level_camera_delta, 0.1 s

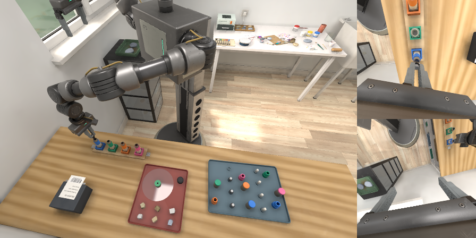R -468 295 785, -6 100 6, -23 5 -97, 110. L -476 705 471, 0 100 0, -45 0 -89, 10. Base. Camera 1646, -1 78 63, 100 2 0

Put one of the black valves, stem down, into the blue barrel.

R501500499 L500504500500500500492 B500500500
